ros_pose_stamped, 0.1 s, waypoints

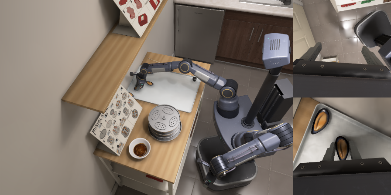R 692 -514 23, 41 1 -91, 1 -100 0, 36. L 377 343 181, 6 -6 -100, -70 -71 0, 110. Base. Camera 664 682 1503, -2 -59 -81, -98 16 -10
right_pose: {position: {x: 0.6916, y: -0.5139, z: 0.0234}, orientation: {x: -0.978, y: -0.004, z: -0.208, w: 0.003}}
right_gripper: {position: 0.0360}
left_pose: {position: {x: 0.3768, y: 0.3427, z: 0.1810}, orientation: {x: 0.925, y: -0.378, z: 0.041, w: 0.016}}
left_gripper: {position: 0.1100}
base: {forward: 0.0000, left: 0.0000, turn_left: 0.000}

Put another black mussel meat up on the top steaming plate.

right_pose: {position: {x: 0.6919, y: -0.5143, z: 0.0231}, orientation: {x: -0.979, y: -0.009, z: -0.203, w: 0.004}}
right_gripper: {position: 0.0328}
left_pose: {position: {x: 0.3769, y: 0.3427, z: 0.1810}, orientation: {x: 0.927, y: -0.373, z: 0.040, w: 0.016}}
base: {forward: -0.0001, left: 0.0001, turn_left: 0.000}
